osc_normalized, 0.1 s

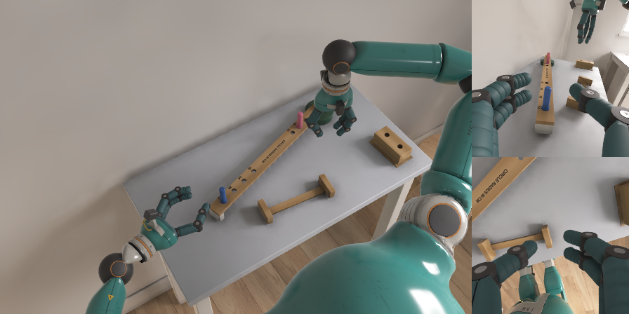R 439 -262 178, -1 0 -100, -33 -94 1, 31, tips 0 -24 145, 12 23 147, -12 23 146. L 468 107 142, 26 -96 -5, -96 -26 7, 45, tips 0 32 146, 12 -30 147, -12 -30 147. Base. Camera -128 320 1138, 52 -29 -80, -54 -84 -5

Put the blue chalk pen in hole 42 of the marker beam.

done
